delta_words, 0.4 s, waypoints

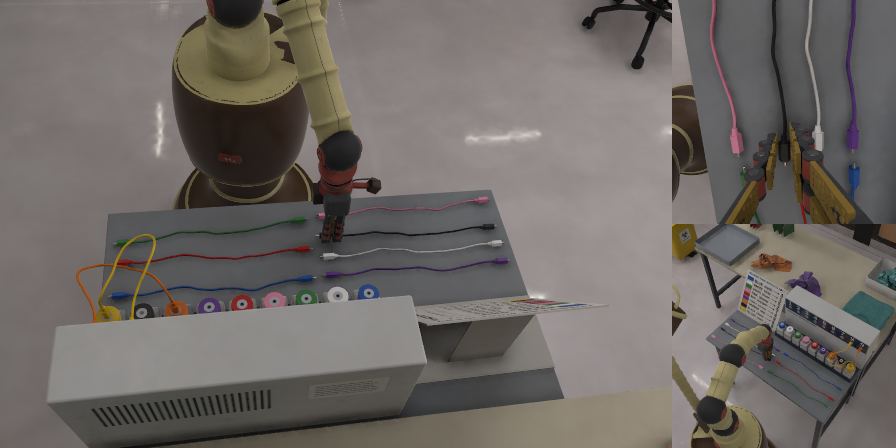R 81 1147 770, 1 100 0, 13 0 -99, 14. Base. Camera 1904, 7 82 57, 100 -8 0

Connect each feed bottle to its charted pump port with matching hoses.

R left 88 up 69 near 25 tipnear 10 cw 12 tipright 15 close 14 B500500500
